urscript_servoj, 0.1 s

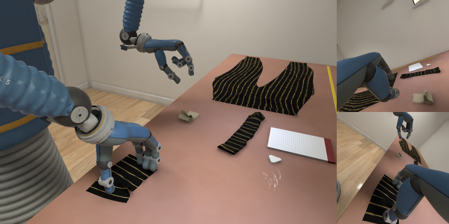R joints 98 19 48 98 -80 -13 -15, 579 39 25, 7 0 -100, 12 99 0, 113, tips 27 5 197, 36 147 199, 7 139 200, -22 139 194. L joints 132 41 -30 135 -36 83 -1, 517 561 164, 56 1 -83, -79 -29 -54, 25, tips 26 -39 198, 28 -110 200, 11 -70 120, -19 -65 107. Torso joints 285. Camera 952 -404 521, -41 78 -46, 88 47 0
servoj([1.7151, 0.3274, 0.8426, 1.7178, -1.4018, -0.2246, -0.2611]) # right
rq_move(68) # right
set_thumb([0.027, 0.005, 0.197]) # right
set_index([0.036, 0.147, 0.199]) # right
set_middle([0.007, 0.139, 0.200]) # right
set_ring([-0.022, 0.139, 0.194]) # right
servoj([2.3010, 0.7220, -0.5235, 2.3611, -0.6265, 1.4465, -0.0129]) # left
rq_move(213) # left
set_thumb([0.026, -0.039, 0.198]) # left
set_index([0.028, -0.110, 0.200]) # left
set_middle([0.011, -0.070, 0.120]) # left
set_ring([-0.019, -0.065, 0.107]) # left
set_torso([0.285])

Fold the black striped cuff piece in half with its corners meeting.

servoj([1.7132, 0.3293, 0.8338, 1.7206, -1.4124, -0.2093, -0.2546]) # right
rq_move(7) # right
set_thumb([0.029, -0.023, 0.193]) # right
set_index([0.037, 0.154, 0.199]) # right
set_middle([0.007, 0.154, 0.200]) # right
set_ring([-0.022, 0.154, 0.193]) # right
servoj([2.3017, 0.7210, -0.5232, 2.3617, -0.6262, 1.4461, -0.0130]) # left
rq_move(214) # left
set_index([0.028, -0.111, 0.200]) # left
